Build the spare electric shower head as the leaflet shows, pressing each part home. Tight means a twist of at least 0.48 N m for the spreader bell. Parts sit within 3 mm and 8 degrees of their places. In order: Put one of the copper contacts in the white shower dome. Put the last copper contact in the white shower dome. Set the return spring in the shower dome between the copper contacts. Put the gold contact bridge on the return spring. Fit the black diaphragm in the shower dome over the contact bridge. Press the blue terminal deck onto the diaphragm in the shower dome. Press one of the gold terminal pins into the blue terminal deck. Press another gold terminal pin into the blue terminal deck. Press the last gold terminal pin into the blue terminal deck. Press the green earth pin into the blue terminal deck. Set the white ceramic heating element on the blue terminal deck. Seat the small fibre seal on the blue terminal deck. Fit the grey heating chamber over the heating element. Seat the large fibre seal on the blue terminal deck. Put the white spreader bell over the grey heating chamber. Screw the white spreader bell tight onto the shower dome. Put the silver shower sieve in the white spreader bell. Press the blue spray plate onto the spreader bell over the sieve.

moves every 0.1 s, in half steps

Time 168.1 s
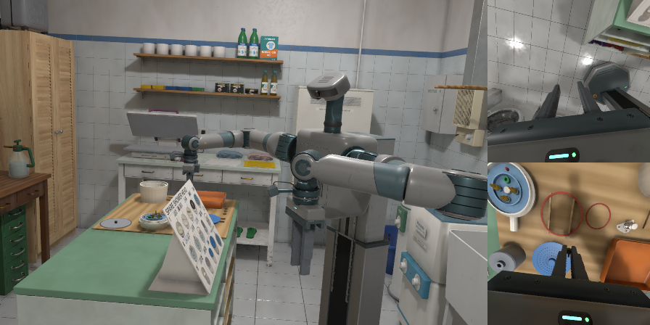C510 R445634730501600500508500600010e512563777 L540611495500600500472500596044e619549464

R402490395e370460433
R402490395e373456423 Le497492501
R404490396
R404490396
R404490396
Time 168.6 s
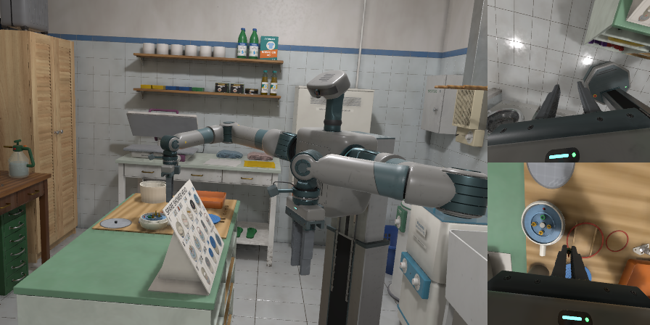C510 R422632707501600500509500600010e487555761 L540611495500600500472500596044e619548464

R406496400
R420506412e413480408
R438516430e432488423
R462514457
hold
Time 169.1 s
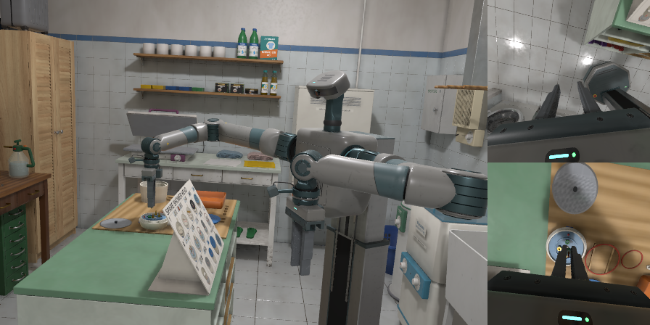C510 R407634691501600500509500600010e470551745 L540611495500600500472500596044e619548464

R496502495
R500498500
hold
hold
hold
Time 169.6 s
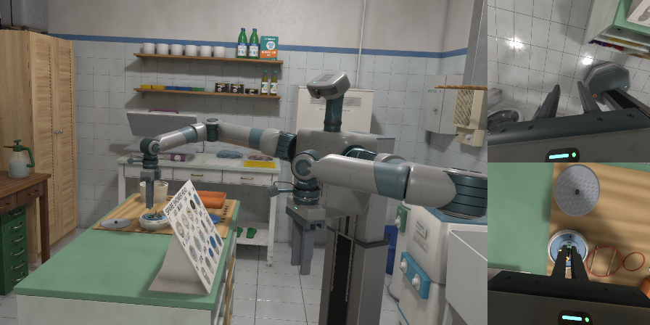C510 R406634689500600500509500600010e470551744 L540611495500600500472500596044e619548464

R502514501500502500500
R503530504
R503540504500504500500
R503538504
R502526501
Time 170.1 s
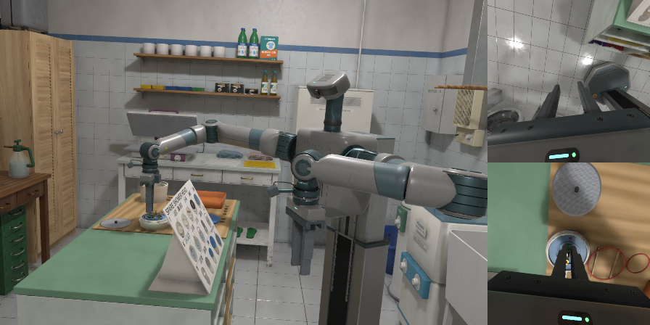C510 R406640690500600500511500599010e469553744 L540611495500600500472500596044e619548464

hold
hold
hold
hold
R502500501
R502504501
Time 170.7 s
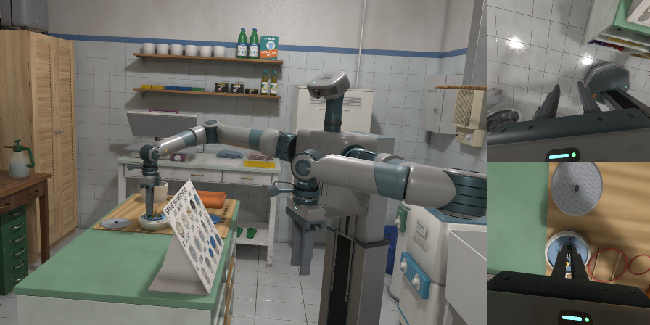C510 R406642690500600500511500599010e469554743 L540611495500600500472500596044e619548464

R502506501
R502506501
hold
hold
hold
R502510501
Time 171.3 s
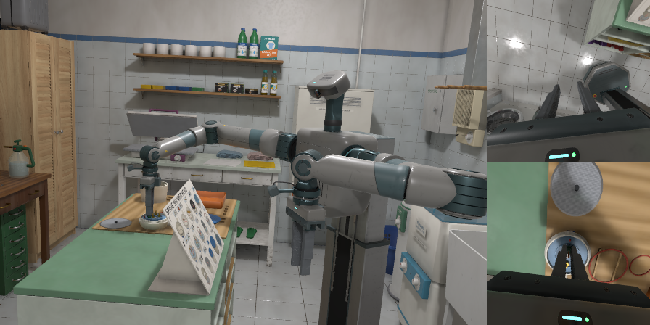C510 R406643690500600500511500599010e469554743 L540611495500600500472500596044e619548464

R502516501
R502520501
R502524501
R502522501
hold
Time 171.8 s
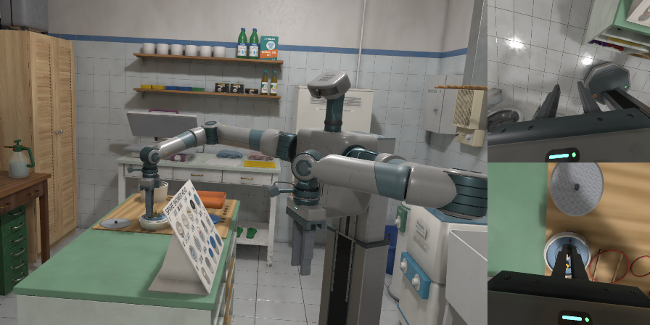C510 R406644690500600500511500599010e469555743 L541611495500600500472500596044e619548464

R504516502
R504514502
R504506502
R504498502
R504492502
R502488501
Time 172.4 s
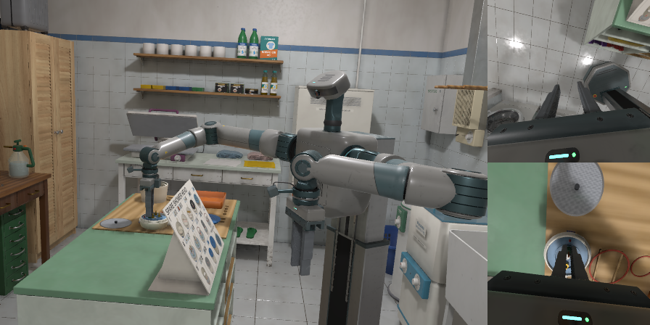C510 R406644690500600500511500599010e469555743 L540611495500600500472500596044e619548464

hold
R503488499
hold
hold
hold
R502500501
